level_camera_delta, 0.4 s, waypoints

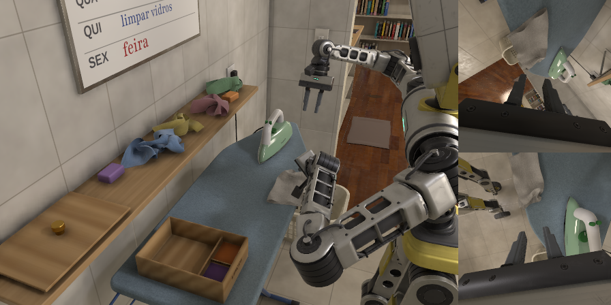R 281 543 1245, -16 96 -23, -92 -6 38, 30. L 222 636 964, -3 62 78, -57 -66 50, 31. Base. Camera 1653, -1 50 87, 100 2 0

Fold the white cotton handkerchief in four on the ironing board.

R500500500500500500500 L511605487496493545505
